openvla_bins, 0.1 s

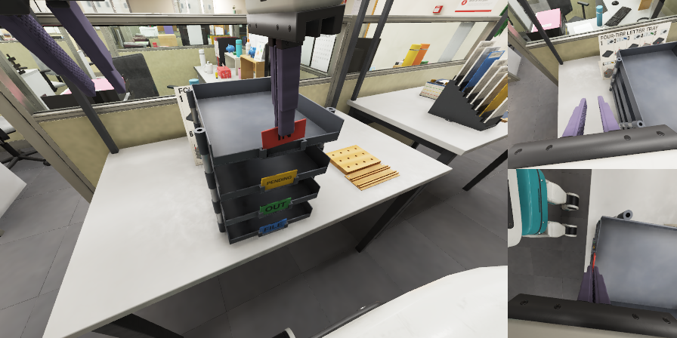R 49 -71 280, 11 72 68, -34 -62 71, 2. L -222 -126 253, -20 25 95, 94 -23 26, 28. Base. Head -21 41. Camera 457, 0 -75 -66

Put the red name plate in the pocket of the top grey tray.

128 128 128 126 125 131 1 128 128 128 128 128 128 55 128 128 128 128 128
